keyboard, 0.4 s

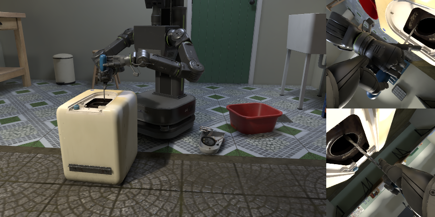R -345 273 1289, -82 7 -57, 57 17 -81, 0, tips 53 82 65, 19 39 47, 4 31 62, -9 30 62, -24 44 68. L -299 205 1305, -82 -1 -57, 55 -22 -80, 25, tips 12 -21 104, 12 -59 105, 3 -58 104, -11 -53 102, -23 -51 92. Base. Camera 779, 0 31 95, 100 0 0

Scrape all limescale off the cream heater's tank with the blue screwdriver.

R> a22 w2 L> a22 w2 x15 thumb -2 0 -1 little 0 -1 0
